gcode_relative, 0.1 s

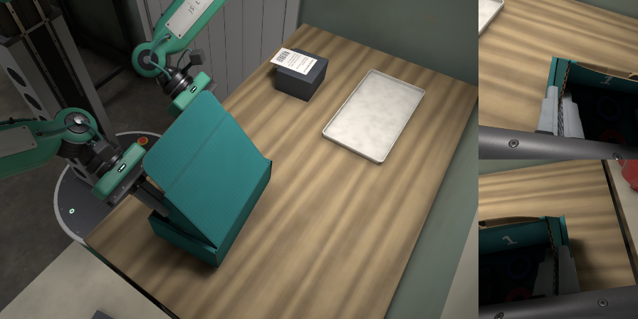R 540 -220 922, 82 5 -56, 5 -100 -2, 3. L 528 3 922, 81 5 -58, 7 -100 2, 3. Base. Camera 828 -412 1502, -32 50 -81, 85 53 -1

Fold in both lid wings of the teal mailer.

T1 G91 G1 X-3.1 Y-1.3 Z-8.3 A0.2 B-3.7 C0.0 S4.1
T2 G91 G1 X-3.2 Y0.1 Z-7.4 A0.4 B-4.1 C0.5 S4.1
